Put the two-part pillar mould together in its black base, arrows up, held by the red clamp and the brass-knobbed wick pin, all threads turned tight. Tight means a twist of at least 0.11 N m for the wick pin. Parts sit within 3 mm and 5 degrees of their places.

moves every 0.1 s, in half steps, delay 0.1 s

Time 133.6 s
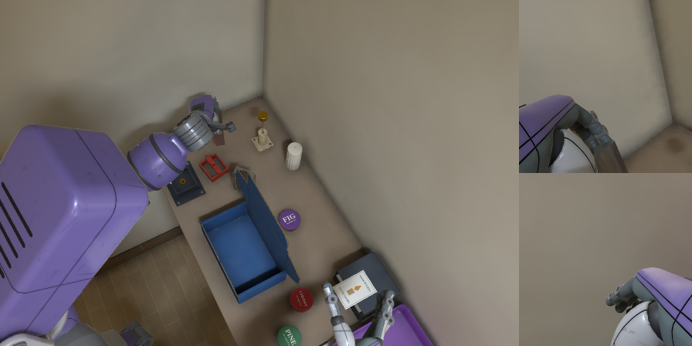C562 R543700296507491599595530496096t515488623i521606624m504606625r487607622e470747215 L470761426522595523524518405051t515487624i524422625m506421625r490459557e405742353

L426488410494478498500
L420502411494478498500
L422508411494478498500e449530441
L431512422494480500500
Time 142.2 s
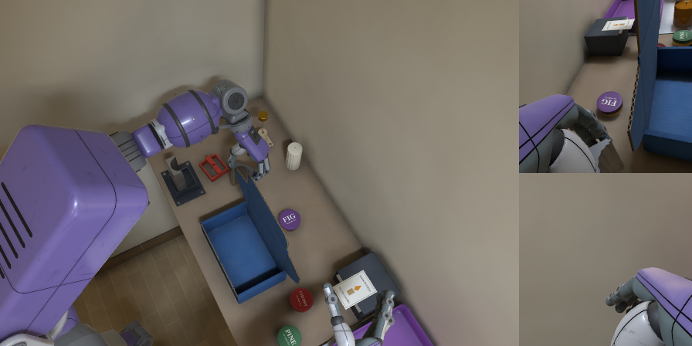C562 R543700296507491599595530496096t515488623i521606624m504606625r487607622e470747215 L490767393471594485411479541052t515486624i523419625m506419625r490459559e425713371

L434442555499524498500
L422462544499530498500r500499499
L420480522497534497500
L416502499497540497500
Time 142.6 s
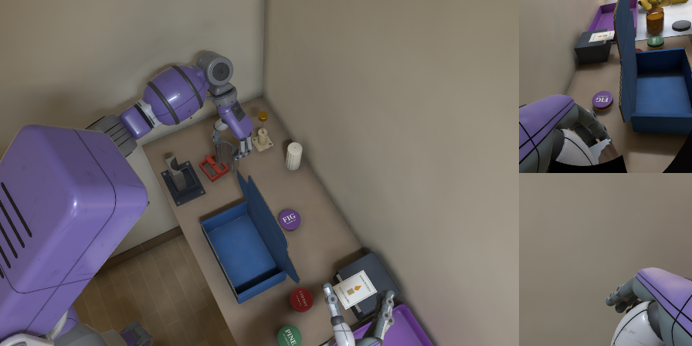C562 R543700296507491599595530496096t515488623i521606624m504606625r487607622e470747215 L478755403470595489419481555052t515486624i523419625m506419625r490458556e420708377

L413516477495546497500e431534511
L417530470495548497500e429526510
L430536476493546496500e441510512
L448538484492538498500e464500509
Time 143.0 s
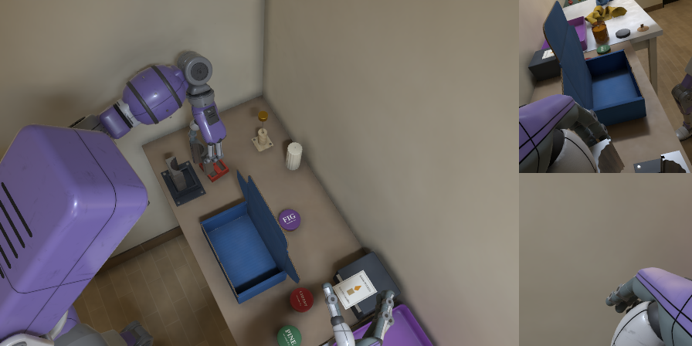C562 R542700296507491599595530496096t515488623i521606624m504606625r487607622e470747215 L461758401471596496439485577052t515486624i523419625m506419625r490457556e406713380

L470534494494526498500e488494507
L487518501496512499500e499492504
L496506501498504499500
hold
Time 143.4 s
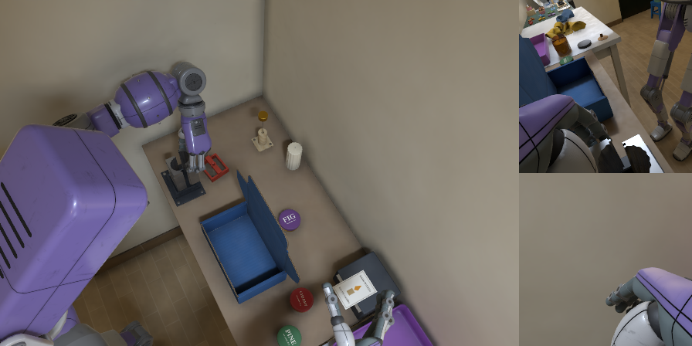C562 R543700296507491599595530496096t515488623i521606624m504606625r487607622e470747215 L453764400472596498456489589052t515486624i523419625m506419625r490457556e401713382

hold
Lt502460488
L498502499501500502500
L496506499503500505500
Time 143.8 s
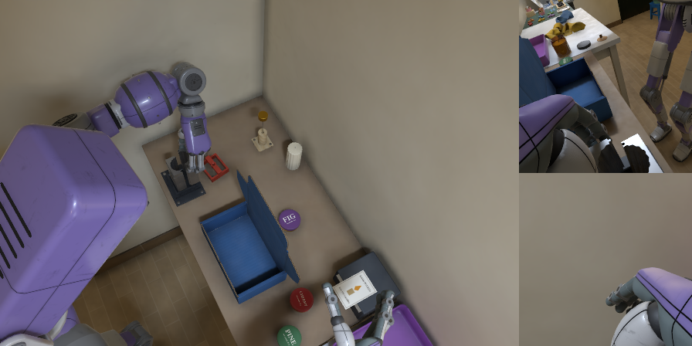C562 R543700296507491599595530496096t515488623i521606624m504606625r487607622e470747215 L453764400472596498456489589052t515486624i523419625m506419625r490457556e401713382

L495510497503502505500
L493508496
L491504496
L493500496
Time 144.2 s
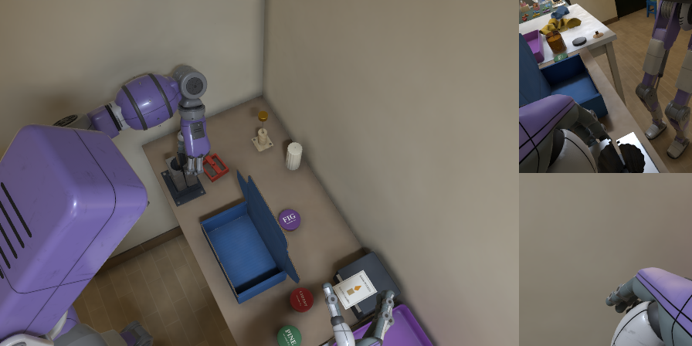C562 R543700296507491599595530496096t515488623i521606624m504606625r487607622e470747215 L452766399469595500457486589052t514486624i523419625m506419625r490457556e401714381

L497500495
L499500496
L501500496
L501500496
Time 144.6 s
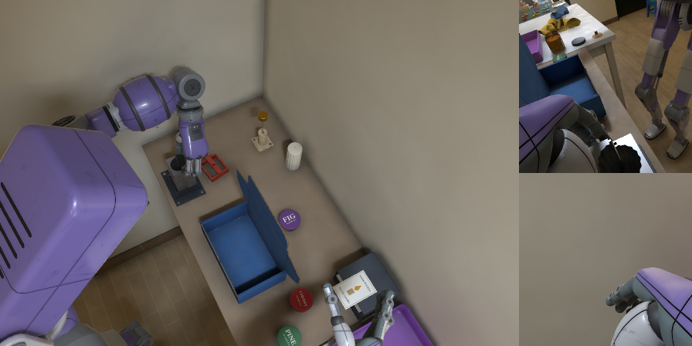C562 R543700296507491599595530496096t515488623i521606624m504606625r487607622e470747215 L451766398469595500457486589052t514486624i523419625m506419625r490457556e399714381

L502500494
L499498496502500499500
L494498498
L491500502501500496500
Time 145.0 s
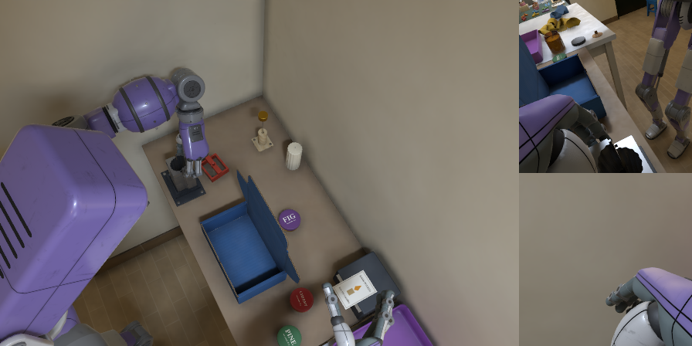C562 R543700296507491599595530496096t515488623i521606624m504606625r487607622e470747215 L451767398470595501457486589052t514486624i523419625m506419625r490457556e399715381

L494506500501500498500
L498510499
L501512498
L500514500
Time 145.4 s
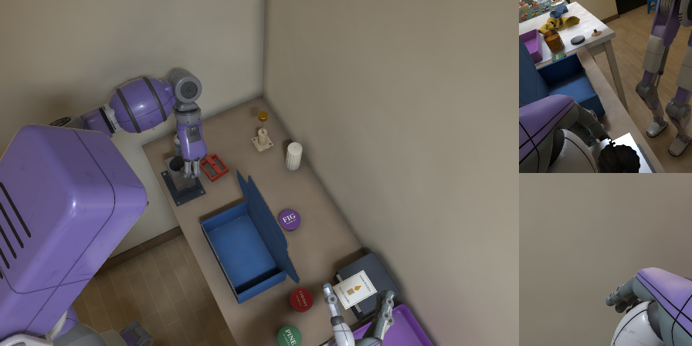C562 R542700296507491599595530496096t515488623i521606624m504606625r487607622e470747215 L450767398471596501457486589051t515486624i523419625m506419625r490457556e397715381

L498518501
L499500502
hold
hold
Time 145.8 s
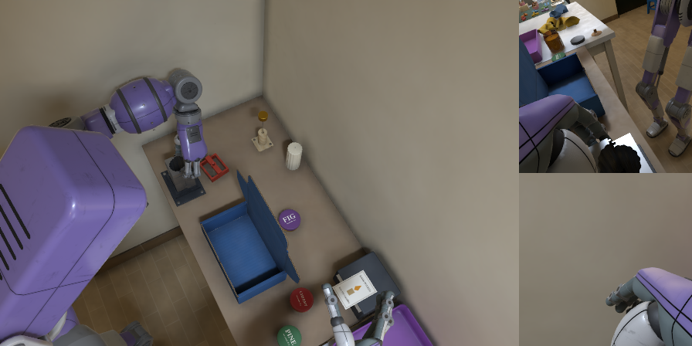C562 R543700296507491599595530496096t515488623i521606624m504606625r487607622e470747215 L450767398471596501457486589051t515486624i523420625m506419625r490457556e397715381

hold
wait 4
L500496500
L500492500
L502488501
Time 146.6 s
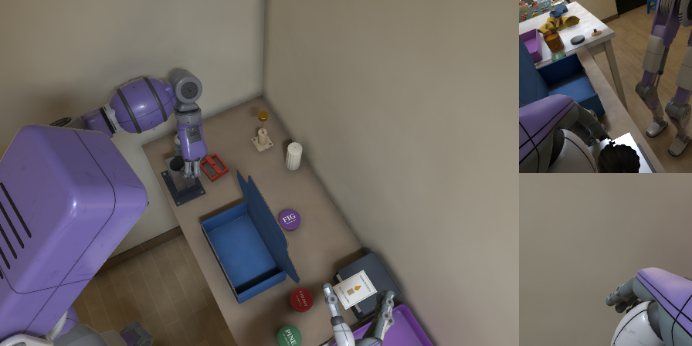C562 R543700296507491599595530496096t515488623i521606624m504606625r487607622e470747215 L450767398471596501457486589051t514486624i523420625m506419625r490457556e397715381

L504488501
L509490504
L513494507
L511496505
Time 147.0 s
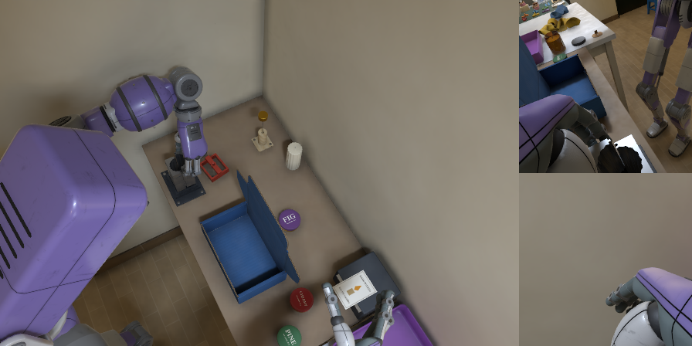C562 R542700296507491599595530496096t515488623i521606624m504606625r487607622e470747215 L451766398471596501457486589051t514486624i523420625m506419625r490457556e398715381

hold
hold
hold
L498500499
L494502500501500502500
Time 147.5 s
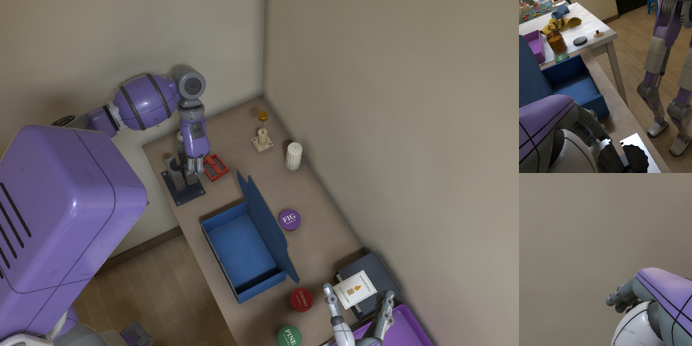C562 R542700296507491599595530496096t515488623i521606624m504606625r487607622e470747215 L453765399471596501457486589051t514486624i523420625m506419625r490457556e399714381

L492504500503500503500
L490504497503500503500
L491502496
L493500494
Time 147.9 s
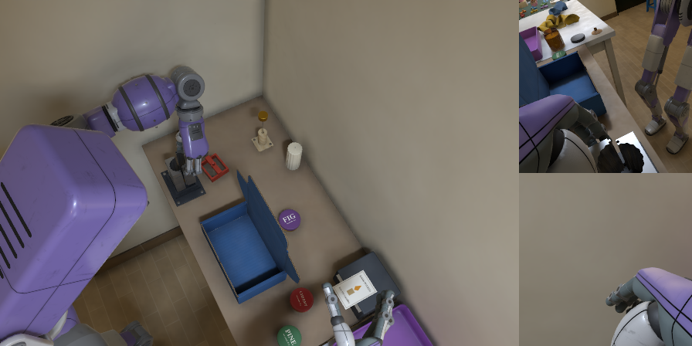C562 R543700296507491599595530496096t515488623i521606624m504606625r487607622e470747215 L451766399470595503457484589051t514486624i523420625m506419625r490457556e398714381

L499500496
L502500494
hold
L501500496
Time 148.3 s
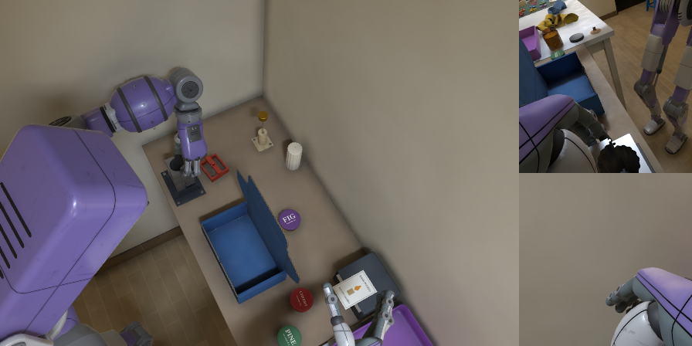C562 R543700296507491599595530496096t515488623i521606624m504606625r487607622e470747215 L450766398469595503457483589051t514486624i523420625m506419625r490457556e397715381

L499500496501500498500
L497500497501500496500
L494498498503500497500
L496502501
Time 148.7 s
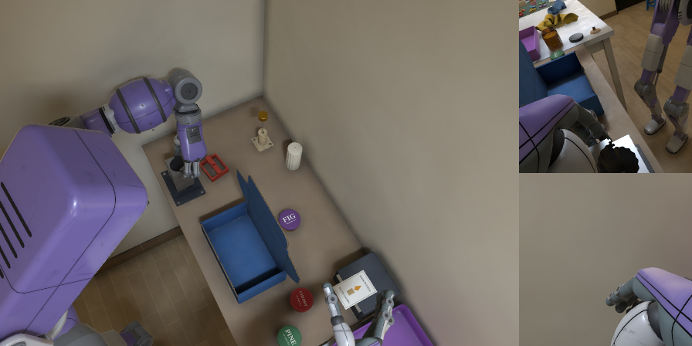C562 R543700296507491599595530496096t515488623i521606624m504606625r487607622e470747215 L450766397470595504457483589051t514486624i523420625m506419625r490457556e396716381

L498508501
L500512500
L500512500
L500510500
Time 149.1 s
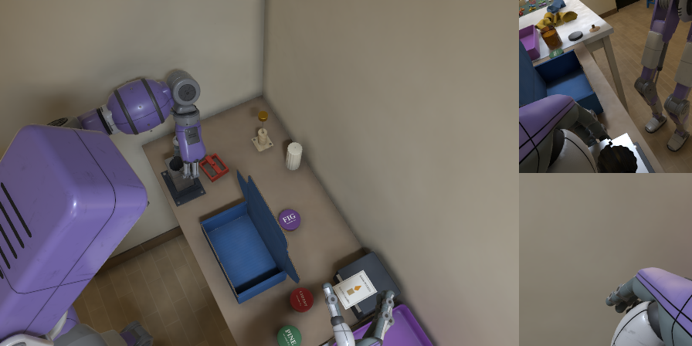C562 R543700296507491599595530496096t515488623i521606624m504606625r487607622e470747215 L450768397471596504457483588051t514486624i523420625m506419625r490457556e395716381

L500510500
L500508500t505460488i499520497
hold
hold
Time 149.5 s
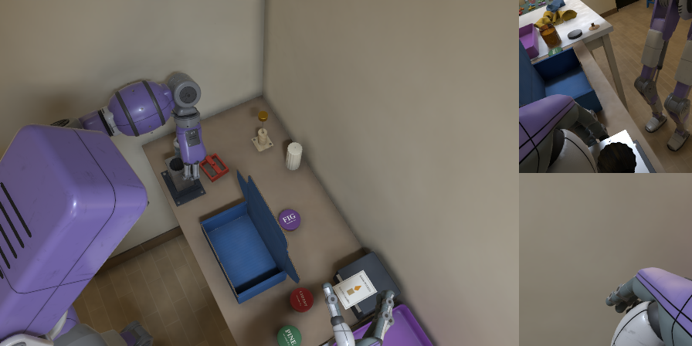C562 R543700296507491599595530496096t515488623i521606624m504606625r487607622e470747215 L450770397471596504457483588051t514486624i523420625m506419625r490457556e395717381

hold
Lt502471493i499514498m500515496
L500498500t500491499i500504500m500505499
Lt500501500i500499500m500499500
L500496500t500501500i500499500m500499500
L500490500t500501500i500498500m500498500
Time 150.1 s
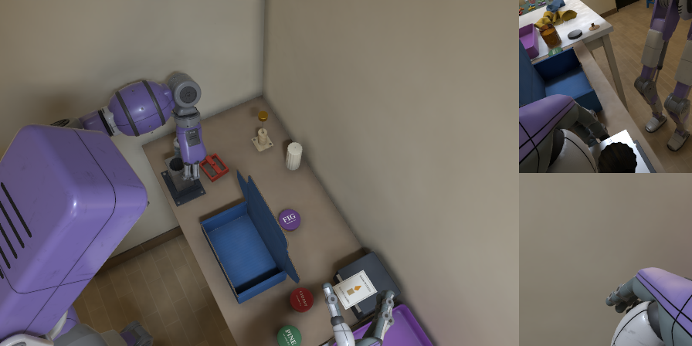C562 R543700296507491599595530496096t515488623i521606624m504606625r487607622e470747215 L450770397471596504457483589055t515488624i524418625m506418625r490457556e395717381

L500482500t500501500i500498500m500498500
L500470500t501506500i500494500m500494500r500501502
L500458500t501511500i500489500m500489500r500501505e489480512
L500448500t500514500i500485500m500485500r500503506e487468517
